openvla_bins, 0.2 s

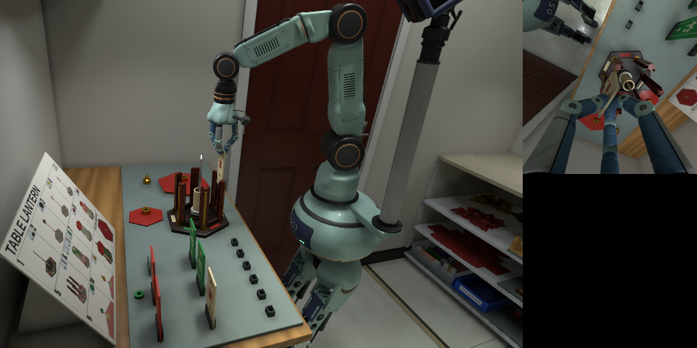R -126 -78 1027, -11 91 41, -93 6 -37, 0, tips 0 -11 147, 6 3 146, -5 3 146. Base. Camera 626, 13 -91 -40

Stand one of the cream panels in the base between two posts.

125 149 137 128 128 128 25 128 128 128 128 128 128 128 128 128 128 128 128
